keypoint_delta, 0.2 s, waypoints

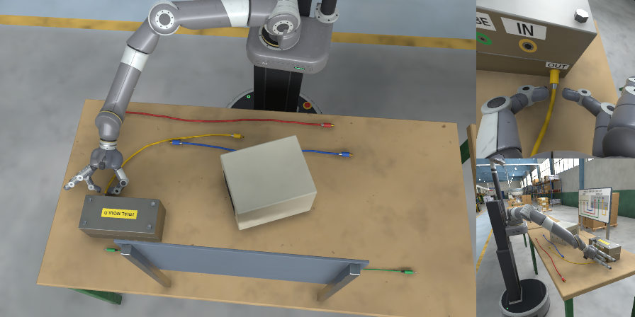R -538 1523 545, -19 66 -73, -98 -17 10, 22, tips 0 -24 158, 30 125 157, 0 21 160, -30 124 157. Base. Camera 2408, -3 91 40, 100 3 0

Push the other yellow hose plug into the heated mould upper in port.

R503485510496500500505501499t500500501i500499500m500500500r500500500 B500500500
